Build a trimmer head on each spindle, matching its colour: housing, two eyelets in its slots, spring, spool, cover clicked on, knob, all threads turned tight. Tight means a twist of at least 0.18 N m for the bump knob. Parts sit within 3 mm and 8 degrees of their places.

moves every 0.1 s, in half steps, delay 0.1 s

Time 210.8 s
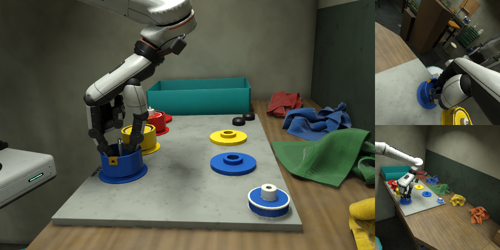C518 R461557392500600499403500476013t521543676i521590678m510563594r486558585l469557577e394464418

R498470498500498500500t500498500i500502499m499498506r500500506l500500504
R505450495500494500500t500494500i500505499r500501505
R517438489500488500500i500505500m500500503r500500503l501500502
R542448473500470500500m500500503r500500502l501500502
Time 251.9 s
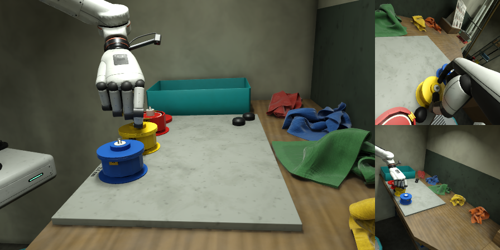C518 R465556425501600501524500403019t524539654i525594656m509564590r486561581l469559573e360452428

R498500498m500499502r500499502
Rt500502500m500499502l501499502
R498502498m500500502
Ri500498500m500500501
Rt500501500i500499500m500500499l500500499
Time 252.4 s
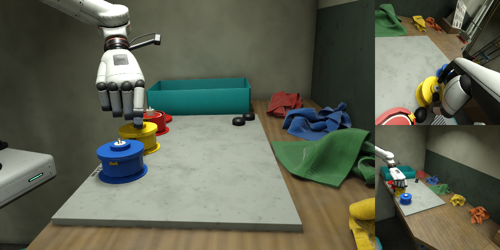C518 R465556425502600501524500403019t524538654i524594656m509563593r486560583l469558575e360452428

R498502500t500500499i500501500r500500499
Rt500498500i500502500
Rt500497500i500503500
Rt500496500i500503500
Rt499495500i499505500m500500502r500499502l501500502
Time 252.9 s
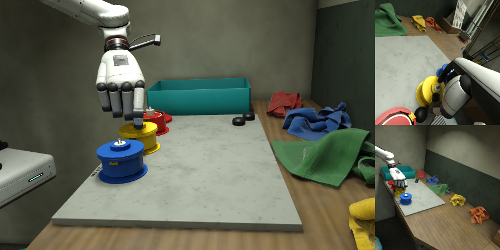C518 R465557426501600501524500403022t524536654i524596656m509563592r486560582l469558574e360452428

Rm500499507r500498506l500500504
Rm500500509l500499505
Rm500500509r500500505l500500504
R498498498500498500500m500500506r500501505
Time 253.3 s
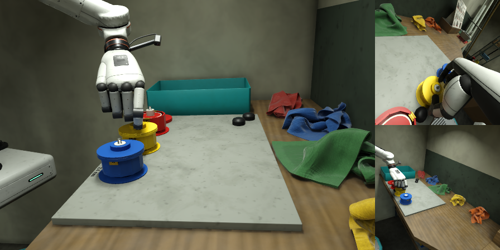C518 R465557426501600501524500403028t523532654i523601656m509562600r486558588l469557579e360452428

Rm500500504r500500503l501500502
Rr500500503l500500502
Rr500499502
Rm500500501r500499502l500499502
Rl501499501
R500496498l501499501
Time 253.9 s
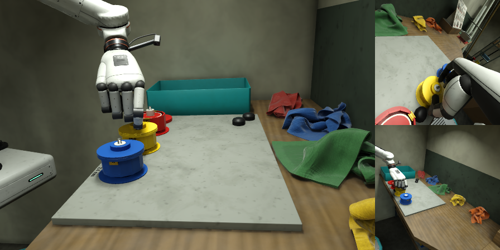C518 R465557425501600501525500403028t523532654i523601656m509562605r486557593l469557583e360452428

R500484498l501499501
R498470502500496500500
R499462522500482500500l501499501
R503462546500464500500
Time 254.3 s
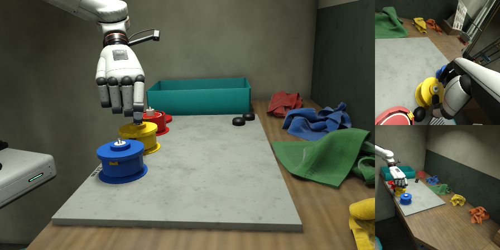C518 R465552426501600501528500404028t523532654i523601656m509562605r486557594l470556584e358451428

R507474574500446500500
R508490592500430500500
R509502600500424500500
R509510598502426500500
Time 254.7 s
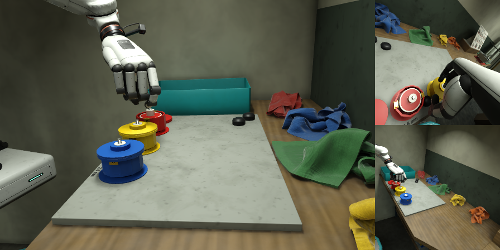C518 R467548443500600500566499425028t523532654i523601656m509562605r486557594l470555584e352451426

R509514600504424499500
R509520596504426499500
R509522596504426497500
R508526594504430497500
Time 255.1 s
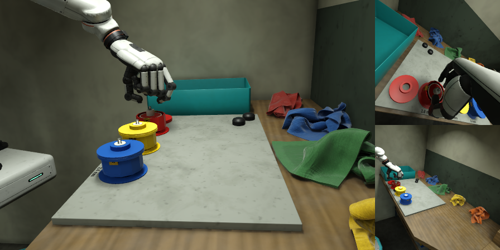C518 R469553468500600499598500480028t523532654i523601656m509562605r486557594l470555584e351451426

R509528582504438499500
R506528566506448499500
R505522544506464499500
R502518524504480499500
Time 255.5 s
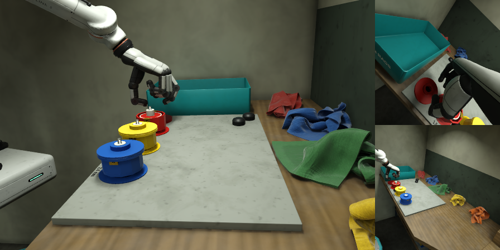C518 R471558482500600499599500517028t523532654i523601656m509562605r486557594l470555584e355451428

R502512512504490499500
R501508504504496499500
hold
hold
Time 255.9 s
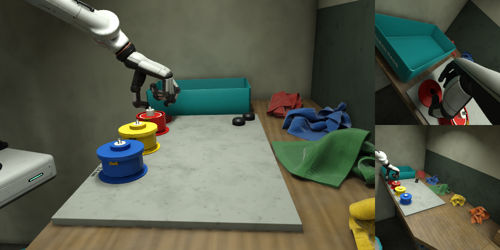C518 R471560485500600500597500524028t523532654i523601656m509562606r486557594l470555584e357451429

hold
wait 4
R498504498
R498510498
R498518498
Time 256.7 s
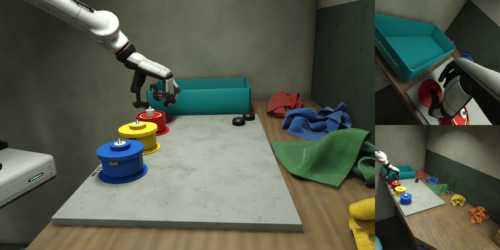C518 R471561485501600501597499524028t523532654i523601656m509562605r486557594l470555584e357451429

R498522498
R500524498
R500524498
R500520498
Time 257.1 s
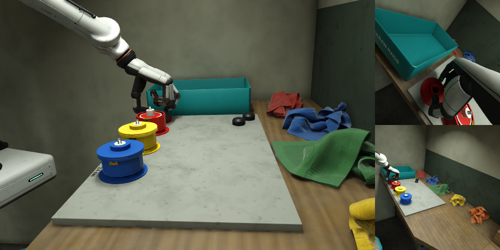C518 R471566485500600500597499524028t523532654i523601656m509562605r486557594l470555584e359452431

R498512498t501505500i500498500
R498506498t501507501i500496501
Ri500496501
Rt500499500i500496500
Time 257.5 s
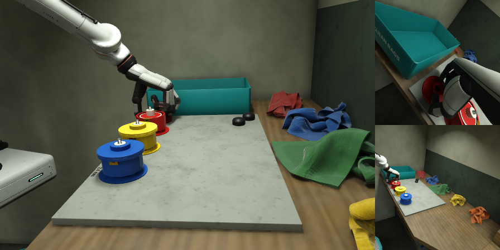C518 R471569485501600501597499524023t524536654i524599656m509562605r486557594l470555584e361452431

Ri501495500
Ri501495500
Rt500501500i500499500
Rt500505499i500498499m500500497r500500498l500501498
Rt501508498i501496498m500499495r500500496l501500496
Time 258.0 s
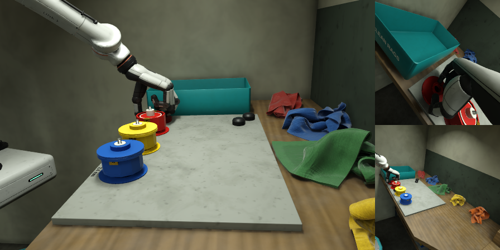C518 R471569485501600501597499524022t524535655i524594656m509562605r486557594l470555584e361452431

Ri501495498r500500496l501501496
Rt501507498i501494498m500500495r500500496l501501496
R500498500m500500495r500500496l501501496
R500486500r500500496
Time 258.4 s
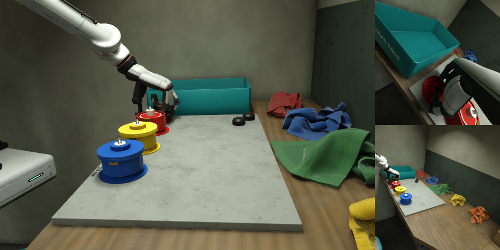C518 R471569485501600501597499524019t524537654i524595656m509561600r486557589l470556580e361452431

R500472498m500500496r500501496l500501497
R499450496m500500496r500501496l500501497
R498436490
R497430480m500501496r499501497l500501497
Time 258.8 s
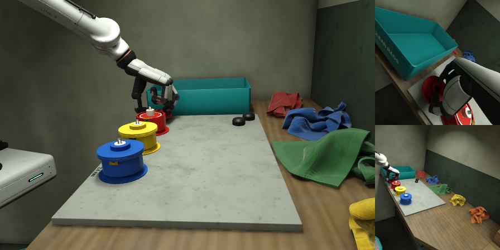C518 R471564485501600501597499524019t524538654i524595656m509562594r487557584l470558576e358452430

R495434470
R495444456m500501497r499502498
R497456444
R496470434
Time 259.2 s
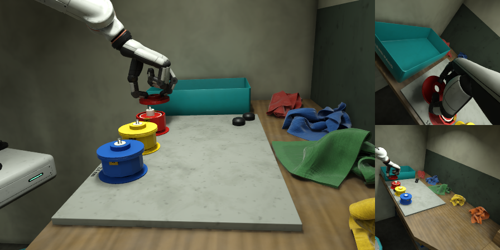C518 R471550478501600501597499524020t524538654i524595656m509563590r486558581l469559573e350451426

R495484428m500501499r500502498l500501499
R495502430
R495514438
R496524460
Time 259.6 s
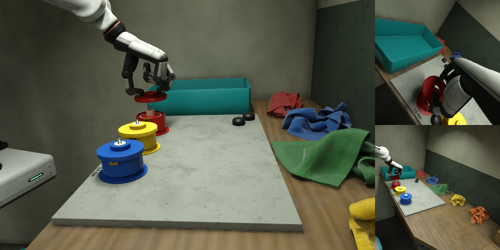C518 R470546463501600501597499524020t524538654i524595656m509564589r486561579l469560572e344451423

R498526486
R500518498
R500508500
hold
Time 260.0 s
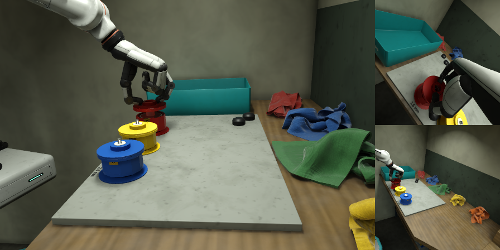C518 R470551459501600501597499524020t524538654i524595656m509564589r486561579l469560572e344451424

R498500498
hold
hold
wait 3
R498502498
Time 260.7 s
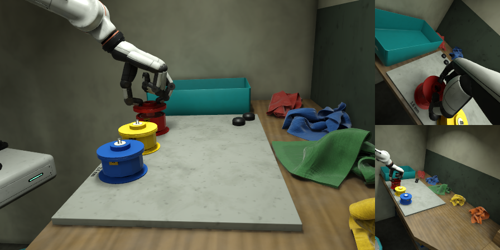C518 R469552459501600500597499523020t524538654i524595656m509564589r486561579l469560572e344451424

R498506498
R498510498
R500512498
R500510498
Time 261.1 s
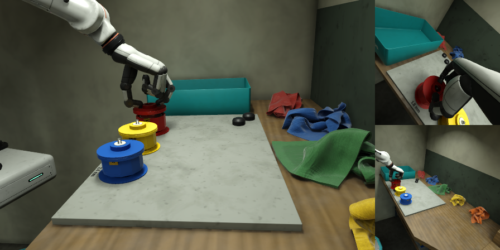C518 R469554459501600500597499523020t524538654i524595656m509564589r486561579l469560572e345451424

R500506498
R498504498
hold
hold
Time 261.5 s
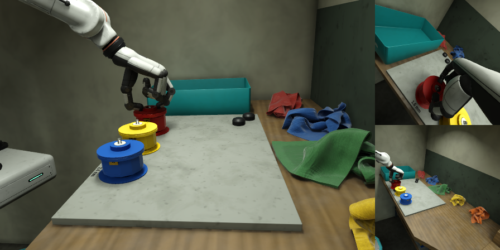C518 R469555458501600500597499523020t524538654i524595656m509564589r486561579l469560572e346451424

hold
R500498498
hold
hold
hold
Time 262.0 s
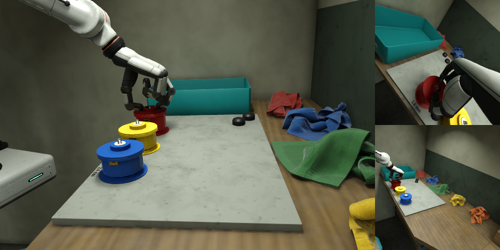C518 R469555458501600500597499523020t524538654i524595656m509564589r486561579l469560572e346451424

hold
hold
hold
R500498498
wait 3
R498502498
R498508498
R498510498
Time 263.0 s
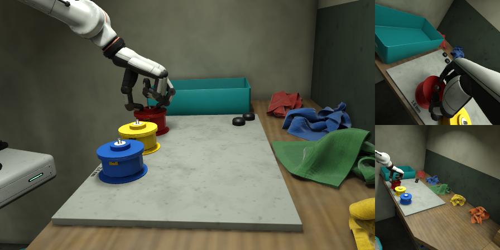C518 R470556458501600500597499523020t524538654i524595656m509564589r486561579l469560572e346451424

R500508498
R500508498
R498508498
R498518498
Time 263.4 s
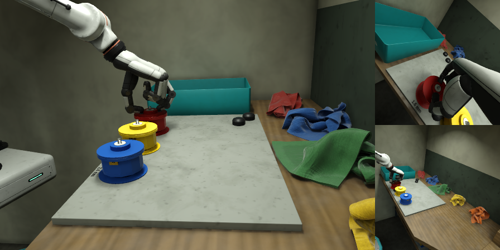C518 R470557458501600500597499523020t524537654i524594655m509564589r486561579l469560572e347451424

R498526498498500500500
R496530499
R496534499
R496534499
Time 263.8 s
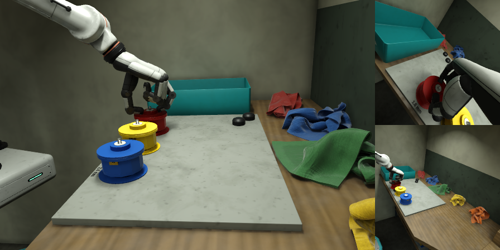C518 R470558458502600500597498523021t524536652i525593654m509564589r486561579l469560572e347451424

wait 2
R495522497
R495514497
R495504497
R496496499
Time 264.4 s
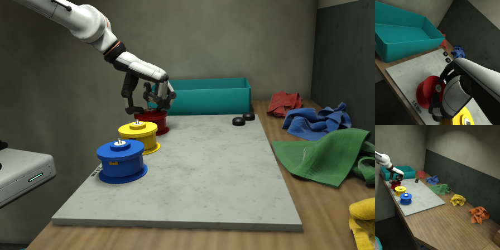C518 R470558458501600500597499523021t524536653i525594654m509564589r486561579l469560572e347451424

R498494498
R498492498
R500490498
R500490498i501493498
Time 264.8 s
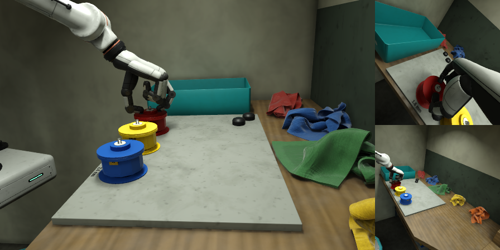C518 R469557458501600499597499523020t524537654i524595656m509564589r486561579l469560572e347451424

R500492498
R498494498
hold
hold
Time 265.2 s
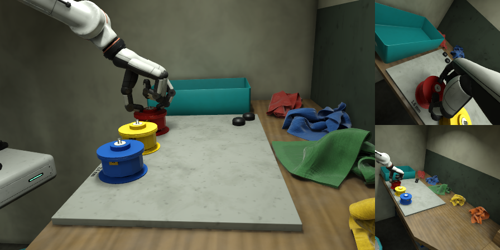C518 R470556458501600499597499523020t524537654i524594656m509564589r486561579l469560572e346451424

hold
R500500500
R500502498
R498502498
R498502498t500505499i501495498
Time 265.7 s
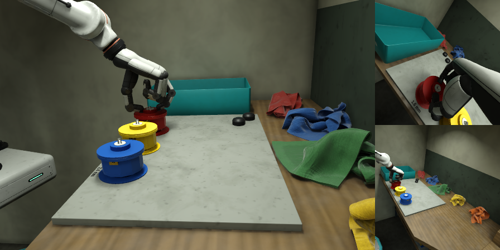C518 R470557458501600499597499523020t524537654i524594656m509564589r486561579l469560572e346451424

Rt500502500i500498500
R498500498t500499500i500501500
R498500498500498500500
Rt500498499i500502499
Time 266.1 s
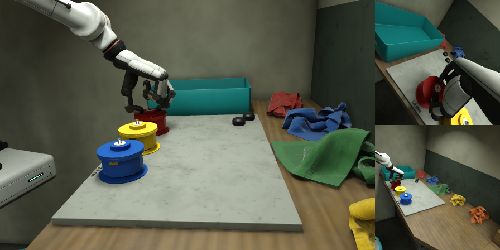C518 R470557458501600499597499523021t524536655i524595657m509564589r486561579l469560572e347451424

Rt500497500i500502500
Rt499495500i499505500m500499503r500499502l500499502
Rt499497500m500499508l501496504
Rm500497511r500497509l500498506
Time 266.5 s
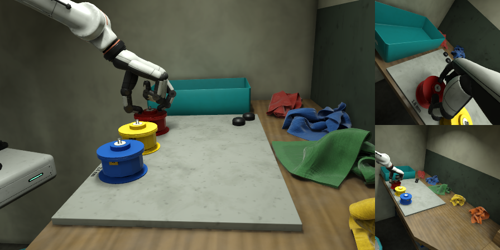C518 R470557458501600499597499524026t524533654i524598656m509564589r486560579l469560572e347451424

Rm500498510r500498506l501497505
Rm500500508l501499507
Rm500501505r500498504l501499506
R500496498m500501503r500498504l501500505
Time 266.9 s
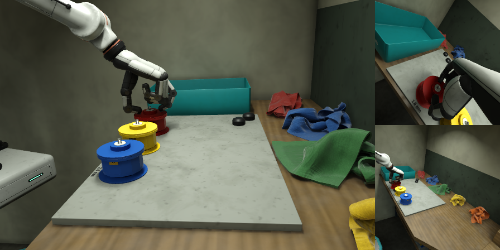C518 R469557458501600499597499524028t523532654i523601656m509561603r486558587l469555581e347451424

Rr500499504
Rm500500501r500500503
R498500500r500501502
Rr500501502
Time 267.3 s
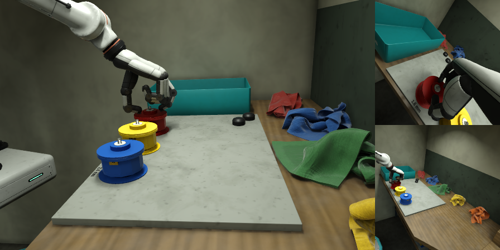C518 R470557458501600499597499524028t523532654i523601656m509562605r486556592l470555584e347451424

hold
R498496498
R498484498
R502470500
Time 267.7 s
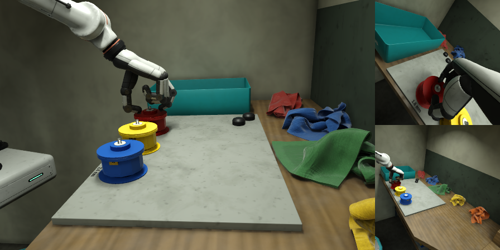C518 R469557458501600499597500524028t523532654i523601656m509562605r486557594l470556584e347451424

R522460509
R540458520
R549466527
R551474529
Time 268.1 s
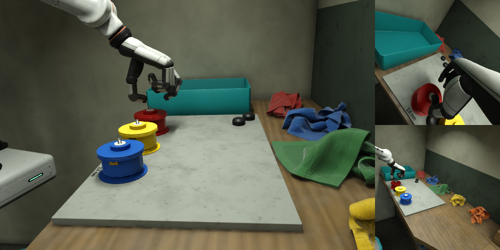C518 R475548461501600499597499524028t523532654i523601656m509562605r486557594l470556584e348451424

R553482530
R557484532
R549492527
R533496517
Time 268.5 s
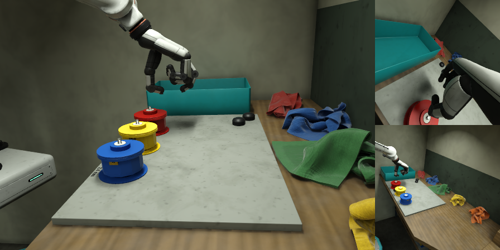C518 R488545468500600499597500524028t523532654i523601656m509562605r486557594l470556584e360452428

R515500508
R504500501
hold
hold
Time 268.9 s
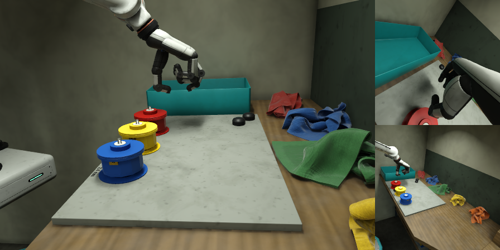C518 R491545470500600499597500524028t523532654i523601656m509562605r486557594l470556584e365453429

hold
Rt500500502i500502503m500500501
Rt501493511i500512513m499501516
Rt501476521i504529521m498513545
Rt499461519i504539516m498553565
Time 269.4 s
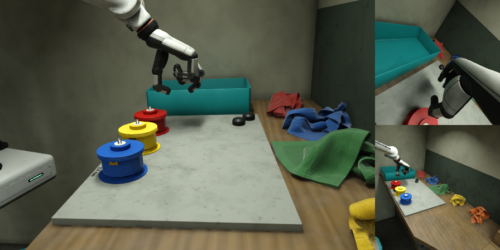C518 R491545470501600499597499524037t523527662i523610666m508561616r486557594l470556584e365453429

Rt498462509i507532506m501583553
Ri508516500m502561526
Ri506505499m502534502
Rm501514499
